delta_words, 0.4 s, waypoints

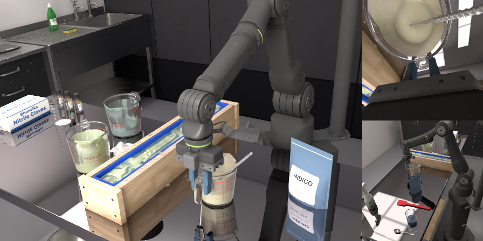R 10 579 824, 0 100 0, 80 0 -60, 26. Camera 656, -3 43 90, 100 7 0

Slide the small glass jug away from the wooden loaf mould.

R right 38 near 14 tipaway 0 close 26
